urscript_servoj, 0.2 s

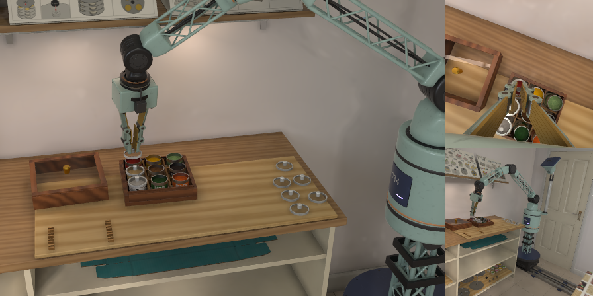R joints 8 53 71 -15 52 78, 997 -205 128, 5 -21 -98, -97 -22 0, 12. Torso joints 158. Camera 1190 1565 1066, -24 -85 -47, -97 26 2
servoj([0.1406, 0.9293, 1.2473, -0.2572, 0.9022, 1.3581])
rq_move(238)
set_torso([0.158])

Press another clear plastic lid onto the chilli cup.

servoj([0.1408, 0.9307, 1.2449, -0.2576, 0.9052, 1.3582])
rq_move(255)
